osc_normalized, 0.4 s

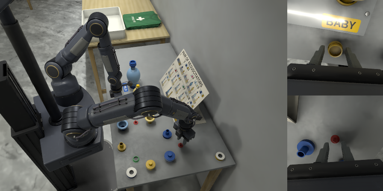R 534 -337 773, 0 0 -100, 17 -99 0, 31. L 329 80 758, 0 0 -100, -17 -98 0, 53. Base. Camera 94 -796 1749, 30 63 -72, 90 -44 -1

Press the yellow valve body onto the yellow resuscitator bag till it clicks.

[0.000, 0.000, 0.000, 0.000, 0.000, 0.000, 0.44, 0.000, 0.001, -0.006, 0.000, 0.000, 0.000, 0.61, 0.000, 0.000, 0.000]
